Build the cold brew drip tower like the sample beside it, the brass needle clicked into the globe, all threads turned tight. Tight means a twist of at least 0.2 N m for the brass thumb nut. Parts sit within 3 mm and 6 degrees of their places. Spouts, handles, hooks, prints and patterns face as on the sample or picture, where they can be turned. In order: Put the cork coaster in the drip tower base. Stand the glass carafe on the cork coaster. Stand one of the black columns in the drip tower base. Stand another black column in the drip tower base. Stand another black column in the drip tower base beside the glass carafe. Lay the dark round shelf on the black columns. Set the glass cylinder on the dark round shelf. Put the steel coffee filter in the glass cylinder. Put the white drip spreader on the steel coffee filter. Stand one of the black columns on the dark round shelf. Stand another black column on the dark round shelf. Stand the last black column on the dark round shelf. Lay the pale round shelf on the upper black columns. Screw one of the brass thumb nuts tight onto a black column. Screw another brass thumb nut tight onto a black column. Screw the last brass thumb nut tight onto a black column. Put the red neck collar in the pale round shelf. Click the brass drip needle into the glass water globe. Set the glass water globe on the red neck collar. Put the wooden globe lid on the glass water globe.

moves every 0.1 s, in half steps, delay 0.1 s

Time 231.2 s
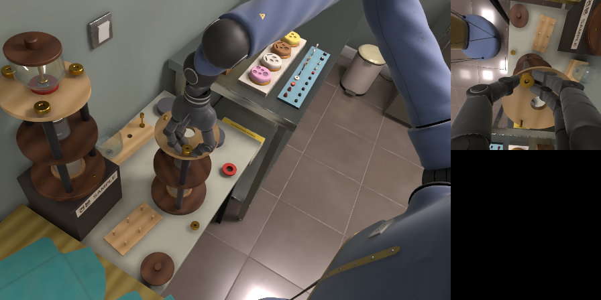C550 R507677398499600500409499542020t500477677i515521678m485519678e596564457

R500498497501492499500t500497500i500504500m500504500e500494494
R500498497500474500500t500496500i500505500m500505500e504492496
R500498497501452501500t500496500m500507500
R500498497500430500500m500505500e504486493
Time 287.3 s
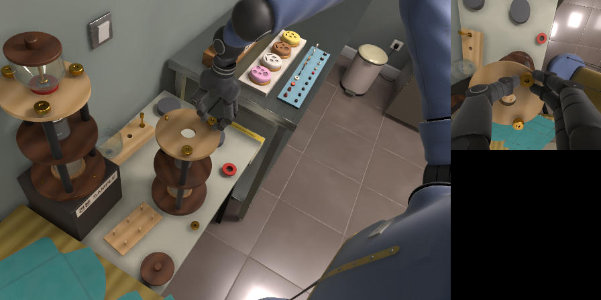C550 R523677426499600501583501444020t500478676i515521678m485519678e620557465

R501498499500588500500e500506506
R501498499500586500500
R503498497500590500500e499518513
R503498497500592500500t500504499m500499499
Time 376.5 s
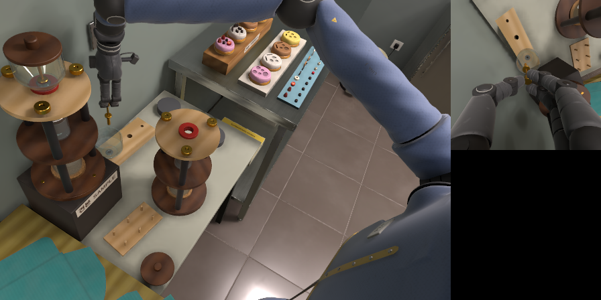C550 R442692447490599495541499409002t500486676i515511678m485511678e562589443

R497580492
R500580497
R501576499e489546506
R501568496e486544501
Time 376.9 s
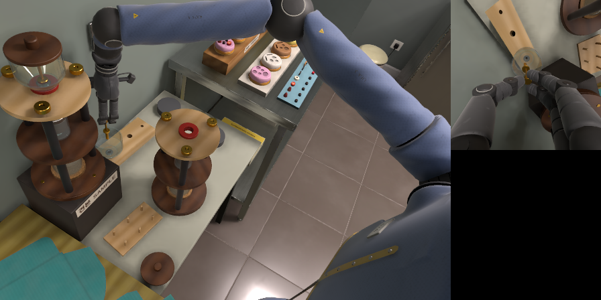C550 R441712446490599494540499409002t500486676i515511678m485511678e558601444

R501550496
R503534497
R501514499
hold
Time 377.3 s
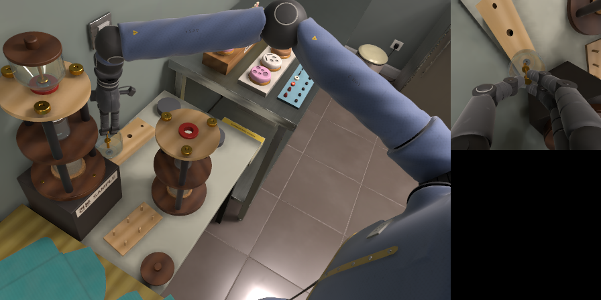C550 R441721445490599494540499409002t500486676i515511678m485511678e558606445

R501496496
hold
hold
hold
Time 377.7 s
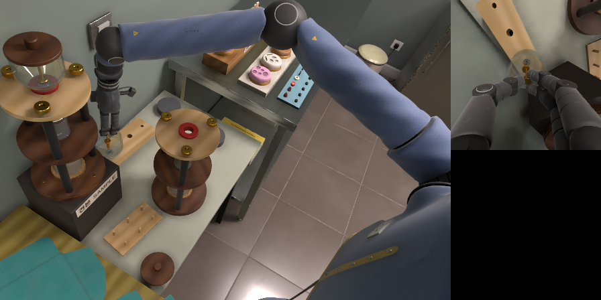C550 R441721445490599494540499409002t500486676i515511678m485511678e558606445

R501502499496500496500
R500508497493500493500
R498510496494500495500
R500510497497500497500
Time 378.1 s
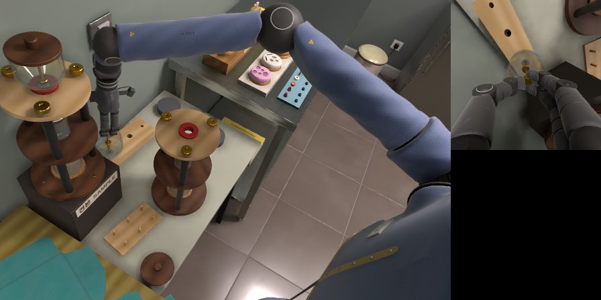C550 R441723445493599490540494409002t500486676i515511678m485511678e555609442

R503510497
R503512497
R500514497
R500516497
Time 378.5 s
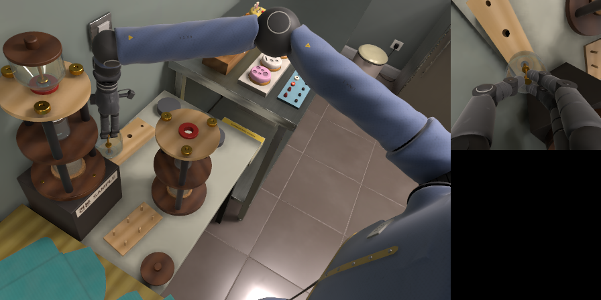C550 R441726445494599490540493409002t500487676i515511678m485511678e555611443

R501516496
R503514497
R501510499
hold
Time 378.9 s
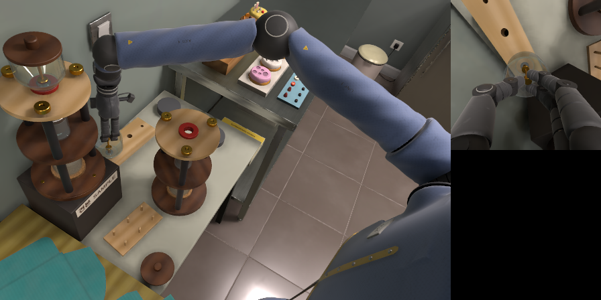C550 R441729445494599490540493409001t500487676i515511678m485511678e554613443

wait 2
Ri500498499m500496499
Rt500500499i500502499m500501499
Rt500495500i500506500m500506499
Rt500493501i500508501m500508500
Ri500507501m500508500
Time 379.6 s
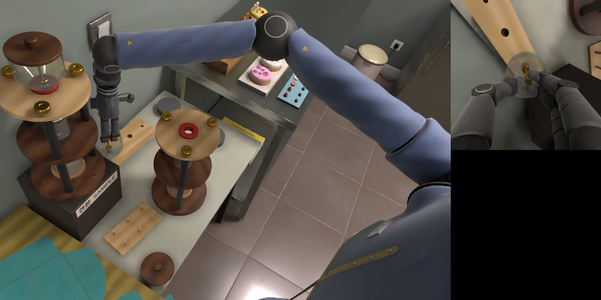C550 R441730445494599490540493409007t500484676i515514677m485514677e554614443

Ri500506501m500506501
R501490496i500502500m500502500
R501476496m500499500
R501468499i500499500
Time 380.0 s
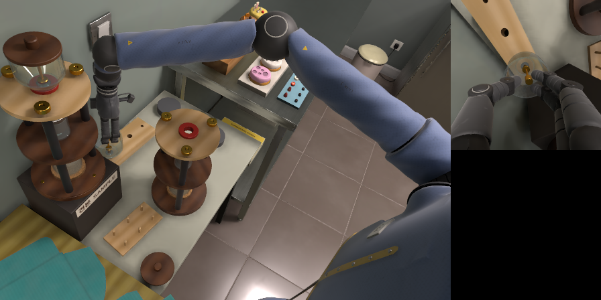C550 R441729445494599490540493409018t500480677i515520678m485520678e554612443

R501466499i500499500
R501476496
R501488496
hold
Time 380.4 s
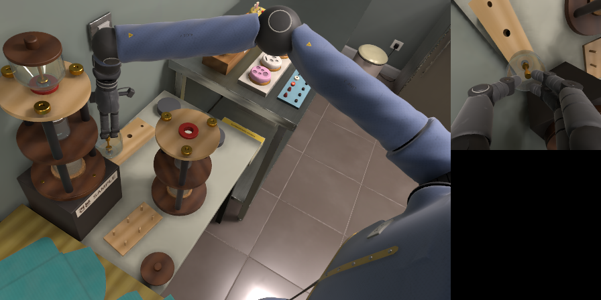C550 R441723445493599490540493409016t500480677i515519678m485519678e555609442

hold
R506498487t500491500i500508500m500508500
R511498475504500501500t500483500i500516500m500517500
R514496470506500503500i500515500
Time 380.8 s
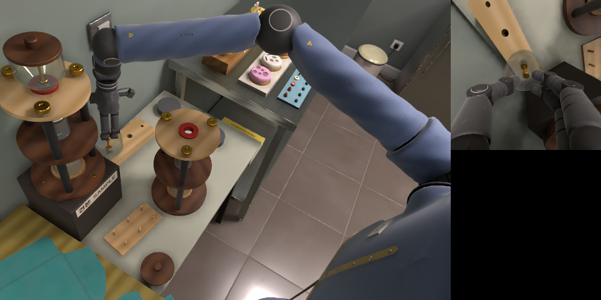C550 R442723444493599490540494409025t500475677i515523678m485523678e555609443

R514496467504500504500
R514498470504498504500
R513500471504498501500
R510504477503500500500
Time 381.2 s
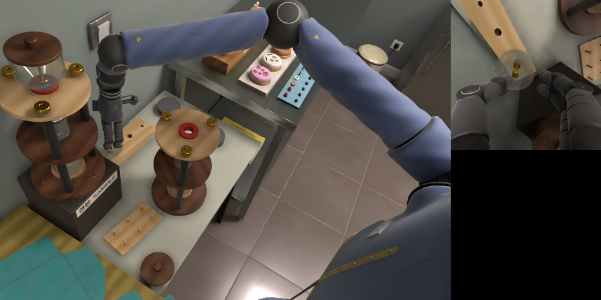C550 R444723437491599495541499409050t500463677i515535678m485535678e559606446

R506508484501500501500
R501510496
R499510501
R500514500
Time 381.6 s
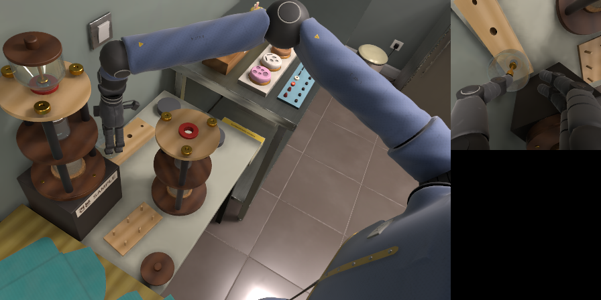C550 R445725435490599496541500409050t500463677i515535678m485536678e560607447

R500518497e490514493
R501524499
R500528497
R500526497
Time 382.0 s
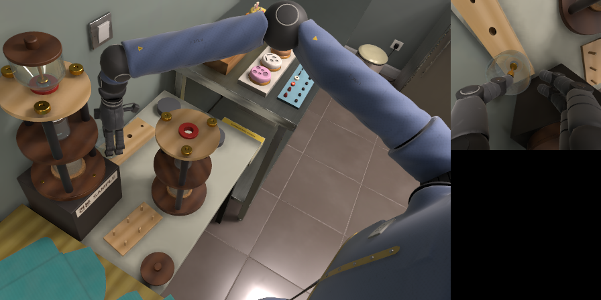C550 R445730436490599496541501409050t500463676i515535678m485536678e558609447

R501522496
R504518496
Rt500500501
hold
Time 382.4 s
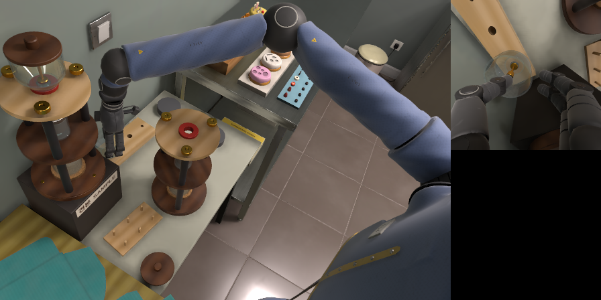C550 R445731436489599497541502409050t500463676i515535678m485536678e558610447

hold
R503520494
R503522494
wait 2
R503510494t500499502
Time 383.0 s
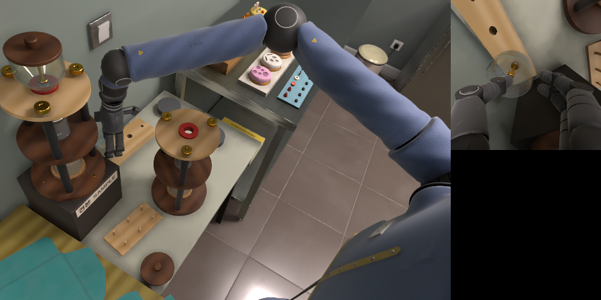C550 R445731436489599499541503409050t500463676i515535678m485536678e558610447

R503496494
R503480494
R504466496
R504460496t500501500
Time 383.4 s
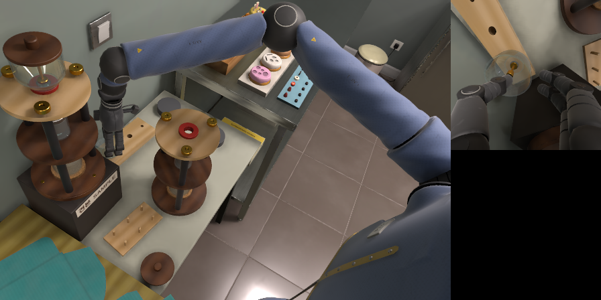C550 R445727436490599496541501409051t500462678i515535678m485536678e559608447

R501468496t500501499
R500484497
hold
hold
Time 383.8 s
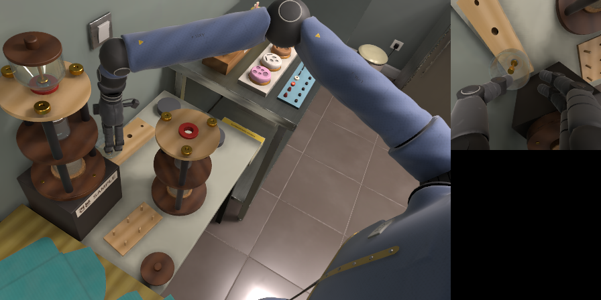C550 R445723436490599496541500409050t500463677i515535678m485536678e559606447

hold
R497494506t500496500i500504500m500504500
R494492516t500488500i500512500m500512500
R490494526t500480500i500520500m500520500
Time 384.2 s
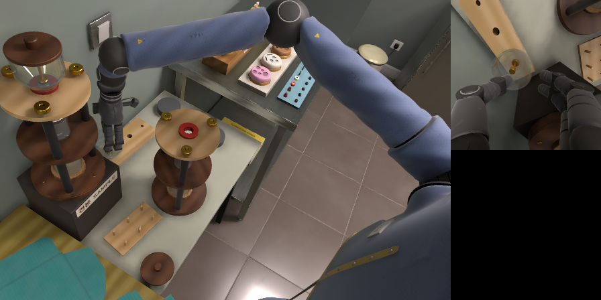C550 R444723438490599495541500409058t500459677i515540678m485540678e559606447

R487496532t500475500i500525500m500525500
R489498527501502501500i500519500m500519500
R491500516
R495500506
